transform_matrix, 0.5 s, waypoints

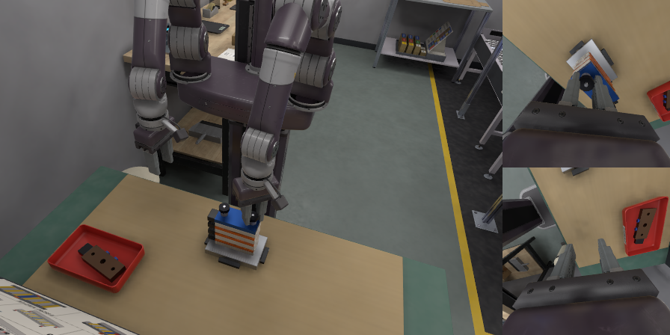R 399 -108 228, -1 -1 -100, 99 -12 -1, 44. L 425 154 163, 1 0 -100, 65 -76 0, 26. Base. Camera 926 283 784, -72 -21 -66, -32 94 6
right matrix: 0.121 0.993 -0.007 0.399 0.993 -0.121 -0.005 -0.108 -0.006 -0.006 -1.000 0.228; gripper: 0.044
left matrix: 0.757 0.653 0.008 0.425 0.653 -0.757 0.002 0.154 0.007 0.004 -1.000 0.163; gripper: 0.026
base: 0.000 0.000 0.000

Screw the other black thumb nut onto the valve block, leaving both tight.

right matrix: 0.121 0.993 -0.007 0.399 0.993 -0.121 -0.006 -0.108 -0.007 -0.006 -1.000 0.228
left matrix: 0.757 0.653 0.008 0.425 0.653 -0.757 0.001 0.154 0.007 0.005 -1.000 0.172; gripper: 0.050
